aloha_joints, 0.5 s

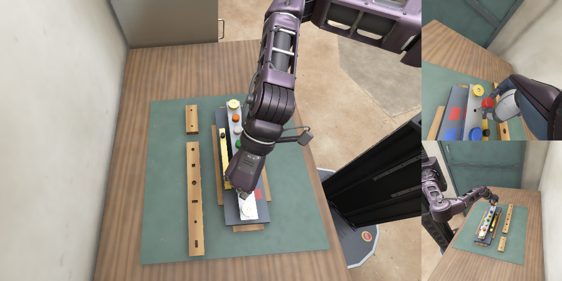R joints 85 77 -96 121 71 -46 21, 447 -241 117, 0 0 -100, 87 49 0, 8, tips 13 26 104, 13 55 105, 5 37 53, -8 35 48, -18 35 43. Torso joints 696. Base. Camera 574 -167 599, -24 -40 -89, -82 56 -3
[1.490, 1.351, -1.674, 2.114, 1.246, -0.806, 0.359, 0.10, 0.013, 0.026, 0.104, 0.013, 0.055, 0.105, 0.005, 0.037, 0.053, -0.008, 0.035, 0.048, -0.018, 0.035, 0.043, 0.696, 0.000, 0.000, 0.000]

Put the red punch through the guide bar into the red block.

[1.485, 1.360, -1.675, 2.132, 1.239, -0.808, 0.368, 0.00, 0.013, 0.030, 0.103, 0.013, 0.050, 0.104, 0.006, 0.037, 0.055, -0.009, 0.036, 0.049, -0.018, 0.035, 0.044, 0.696, 0.000, 0.000, 0.000]
